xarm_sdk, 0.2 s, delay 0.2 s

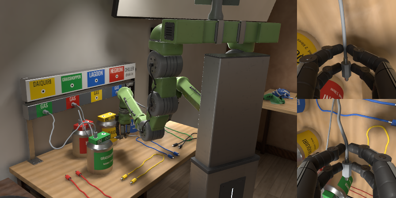R 390 29 206, 32 31 -90, -85 -33 -42, 2, tips 18 -8 148, 18 10 148, -18 14 146, -18 -14 145. L 485 211 108, 11 2 -99, -99 2 -11, 3, tips 19 6 148, 18 -12 148, -18 -14 146, -18 14 146. Base. Camera -869 777 767, 84 -45 -28, -46 -89 4
right.set_servo_cartesian([390.2, 28.8, 206.2, -155.1, 9.2, -64.2])
right.set_gripper_position(15)
right.move_thumb(18.2, -8.1, 147.9)
right.move_index(18.4, 10.1, 147.8)
right.move_middle(-18.4, 14.1, 146.1)
right.move_ring(-18.4, -13.7, 145.3)
left.set_servo_cartesian([484.7, 210.9, 108.3, -174.0, 1.1, -91.0])
left.set_gripper_position(18)
left.move_thumb(18.5, 6.2, 147.6)
left.move_index(18.4, -12.4, 147.5)
left.move_middle(-18.4, -14.2, 146.1)
left.move_ring(-18.4, 14.0, 145.7)
base.move(0.0, 0.0, 0.0)

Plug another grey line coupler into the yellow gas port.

right.set_servo_cartesian([415.7, 61.6, 232.1, -159.5, 32.0, -86.4])
right.set_gripper_position(0)
right.move_thumb(18.1, 11.5, 138.1)
right.move_index(18.4, -17.9, 133.0)
right.move_middle(-18.4, -8.4, 135.4)
right.move_ring(-18.4, 6.8, 135.7)
left.set_servo_cartesian([489.3, 249.5, 165.4, -165.3, 2.2, -88.0])
left.set_gripper_position(0)
left.move_thumb(18.5, -13.2, 137.8)
left.move_index(18.4, 15.5, 133.7)
left.move_middle(-18.4, 8.7, 135.4)
left.move_ring(-18.4, -8.2, 136.1)
base.move(0.1, -0.1, 0.0)
